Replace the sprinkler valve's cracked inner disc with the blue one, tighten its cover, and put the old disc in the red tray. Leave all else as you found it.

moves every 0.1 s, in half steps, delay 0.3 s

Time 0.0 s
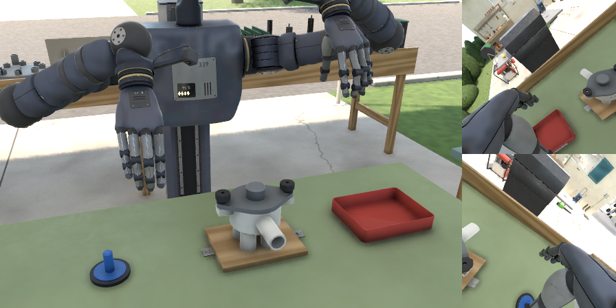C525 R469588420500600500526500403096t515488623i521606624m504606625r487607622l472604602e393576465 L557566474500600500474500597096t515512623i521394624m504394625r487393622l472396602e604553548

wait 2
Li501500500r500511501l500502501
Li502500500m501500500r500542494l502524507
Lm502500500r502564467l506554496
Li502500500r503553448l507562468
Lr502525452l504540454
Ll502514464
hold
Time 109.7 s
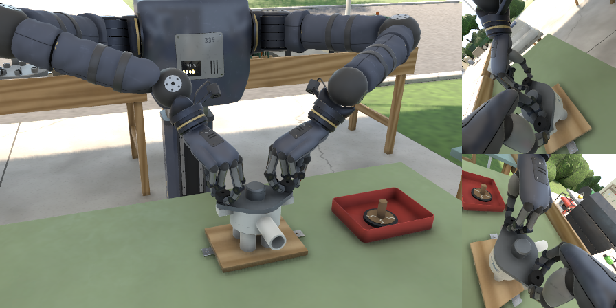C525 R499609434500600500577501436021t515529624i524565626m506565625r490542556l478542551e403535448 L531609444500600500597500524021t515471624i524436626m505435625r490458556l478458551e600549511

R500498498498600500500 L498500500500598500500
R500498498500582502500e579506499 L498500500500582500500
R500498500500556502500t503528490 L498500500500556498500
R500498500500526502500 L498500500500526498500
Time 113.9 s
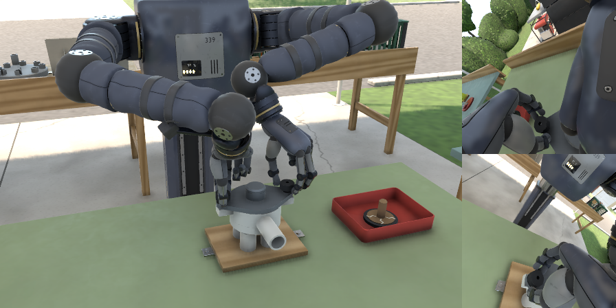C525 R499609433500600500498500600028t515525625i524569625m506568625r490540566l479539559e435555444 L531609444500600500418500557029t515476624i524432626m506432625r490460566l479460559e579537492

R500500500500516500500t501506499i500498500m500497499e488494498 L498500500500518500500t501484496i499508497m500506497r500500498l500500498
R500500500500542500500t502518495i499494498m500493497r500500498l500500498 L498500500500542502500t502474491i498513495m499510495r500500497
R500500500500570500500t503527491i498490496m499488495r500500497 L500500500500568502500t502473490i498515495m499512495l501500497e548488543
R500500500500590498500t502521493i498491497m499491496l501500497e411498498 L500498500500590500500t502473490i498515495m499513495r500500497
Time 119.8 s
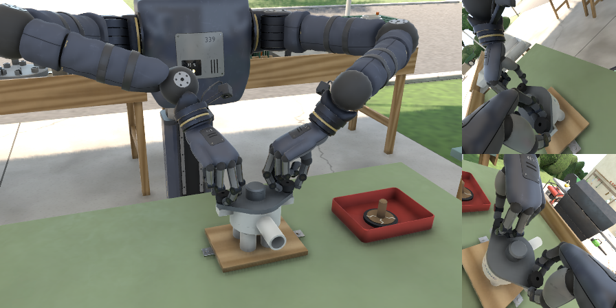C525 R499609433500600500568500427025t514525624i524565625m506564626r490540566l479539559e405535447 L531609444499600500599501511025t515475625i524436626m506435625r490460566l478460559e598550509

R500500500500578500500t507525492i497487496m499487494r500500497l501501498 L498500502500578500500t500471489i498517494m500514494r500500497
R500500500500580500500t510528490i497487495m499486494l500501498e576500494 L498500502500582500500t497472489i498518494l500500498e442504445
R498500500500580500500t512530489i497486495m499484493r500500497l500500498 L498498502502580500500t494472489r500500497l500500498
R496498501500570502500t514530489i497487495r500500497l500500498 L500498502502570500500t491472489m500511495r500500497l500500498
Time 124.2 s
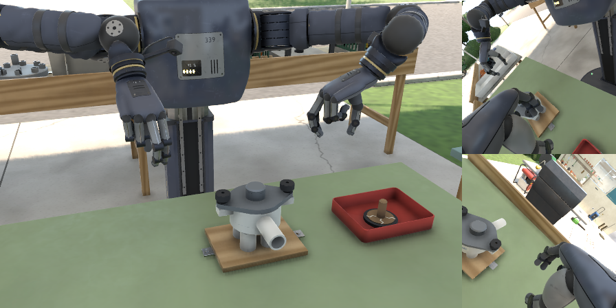C525 R467587433500600500548500412050t515514624i524579625m507579626r490540566l478539559e374533463 L557587463500600500600500501050t516486624i523421626m506420625r491460566l479461559e610543532

hold
hold
hold
hold
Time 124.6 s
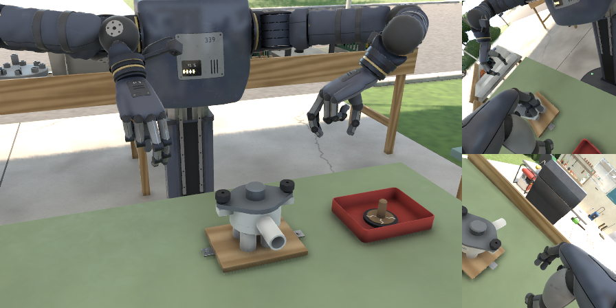C525 R467587433500600500548500412050t515514624i524579625m507579626r490540566l478539559e374533463 L557587463500600500600500501050t516486624i523421626m506420625r491460566l479461559e610543532

done
